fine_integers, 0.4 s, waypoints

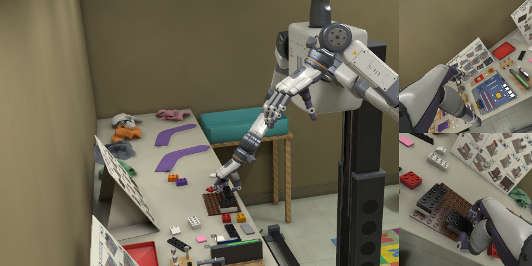R 358 -183 31, -1 1 -100, 100 -3 -1, 21, tips 17 21 107, 17 70 107, 7 45 63, -10 43 56, -22 42 51. L 311 450 537, 0 0 -100, -100 0 0, 96, tips 15 12 123, 21 -106 124, 4 -106 125, -13 -107 122, -28 -104 102. Base. Camera 715 1605 948, -14 -93 -34, -98 17 -7
35817,-18342,3112,-22474,-21824,-9,2089,1685,2150,10660,1690,6999,10736,658,4478,6258,-1050,4257,5604,-2197,4153,5129,31102,45042,53692,-22205,22218,6,9600,1501,1199,12308,2111,-10566,12423,400,-10620,12530,-1256,-10690,12154,-2815,-10437,10222,0,0,0

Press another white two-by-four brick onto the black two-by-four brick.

40316,-13991,6971,-21770,-22647,-11,2559,1584,1865,10719,1619,7511,10724,658,4327,7358,-1016,4008,6364,-2163,3930,5919,31061,45062,53694,-22203,22215,1,9600,1501,1199,12308,2111,-10566,12424,400,-10620,12530,-1256,-10690,12154,-2815,-10437,10222,-1,-22,0
